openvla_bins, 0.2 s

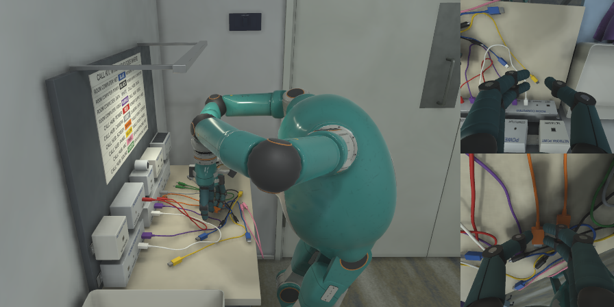R -56 192 1261, 4 93 36, 56 -32 76, 14, tips 0 -15 144, 12 17 146, -12 16 146. L -67 154 949, -3 93 38, -1 38 -93, 23, tips 0 20 145, 12 -20 146, -12 -19 147. Base. Camera 682, -1 -93 -38

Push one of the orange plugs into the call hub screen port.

126 110 123 129 171 143 1 128 128 128 128 128 128 128 128 128 128 128 128 128 128 128 47 128 128 128 128 128 128 128 128 128 128 128 128
